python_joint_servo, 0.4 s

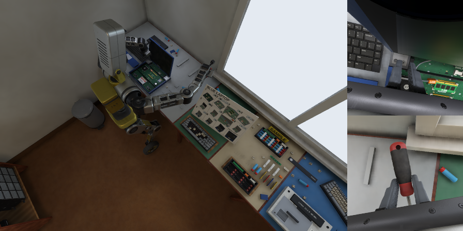R joints 84 25 -91 50 87 -56 1, 683 -184 146, 43 20 -88, 41 -91 0, 28. L joints 60 69 -75 107 70 -73 43, 431 338 74, 16 1 -99, 7 -100 0, 14. Torso joints 398. Base. Camera -53 -726 1268, 23 34 -91, 79 -61 -2
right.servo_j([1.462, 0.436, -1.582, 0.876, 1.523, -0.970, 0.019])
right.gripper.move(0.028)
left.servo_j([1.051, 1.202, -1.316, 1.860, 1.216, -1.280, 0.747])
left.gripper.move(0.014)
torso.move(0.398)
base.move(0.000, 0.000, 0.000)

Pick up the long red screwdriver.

right.servo_j([1.455, 0.538, -1.584, 1.077, 1.485, -0.924, 0.063])
right.gripper.move(0.000)
left.servo_j([1.064, 1.183, -1.309, 1.871, 1.239, -1.343, 0.820])
left.gripper.move(0.050)
